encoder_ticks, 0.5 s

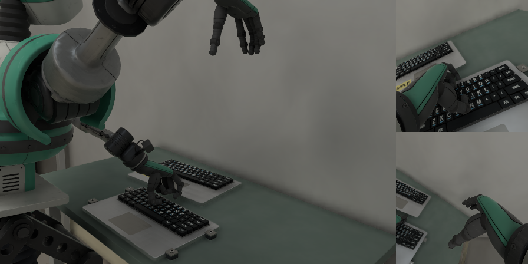R joints 10 123 29 115 113 -72 39, 418 -264 454, 0 0 -100, 100 0 0, 96, tips 15 -12 123, 21 106 124, 4 106 125, -13 107 122, -28 104 102. L joints 61 24 -93 116 15 -75 106, 373 -97 25, -1 -35 -94, -100 0 1, 26, tips 16 -17 107, 16 -74 107, 6 -43 73, -10 -41 64, -22 -39 58. Torso joints 269. Base. Camera -252 -855 500, 67 69 -26, 72 -69 2
2165,3451,2381,3358,3334,1228,2490,96,15,-12,123,21,106,124,4,106,125,-13,107,122,-28,104,102,2740,2323,986,3370,2214,1195,3258,26,16,-17,107,16,-74,107,6,-43,73,-10,-41,64,-22,-39,58,269,0,0,2048

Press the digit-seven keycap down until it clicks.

2164,3451,2381,3359,3333,1230,2491,96,15,-12,123,21,106,124,4,106,125,-13,107,122,-28,104,102,2786,2203,970,3318,2322,997,3185,29,16,-16,107,16,-78,107,6,-43,74,-10,-40,66,-21,-39,59,269,0,0,2048
